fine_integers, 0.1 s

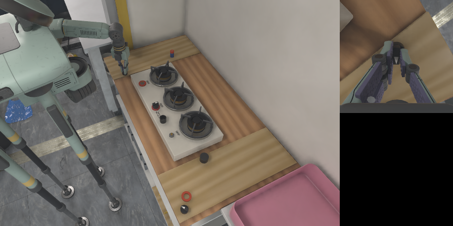R 514 197 841, 0 0 -100, -66 75 0, 10. Base. Camera 145 -810 1763, 34 51 -79, 82 -57 -1
51367,19742,84145,10984,-29379,36,1008,0,0,0

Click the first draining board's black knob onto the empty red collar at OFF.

51380,19673,84749,10987,-29388,32,50,0,2,1
